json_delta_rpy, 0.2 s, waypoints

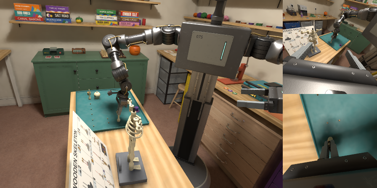R 359 -442 82, 13 -12 -98, -68 -73 0, 7. L 526 183 467, -13 -95 -28, -99 13 0, 110. Base. Camera 1179 77 726, -81 -36 -45, -44 89 8

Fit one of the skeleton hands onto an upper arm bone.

{"right": {"position": {"x": -0.8, "y": 0.9, "z": 24.9}, "rotation": {"roll": 0.0, "pitch": 0.5, "yaw": 1.5}, "grip": 0.00}, "left": {"position": {"x": -0.2, "y": 0.3, "z": 0.1}}, "base": {"forward": 0.0, "left": -0.2, "turn_left": 0.0}}
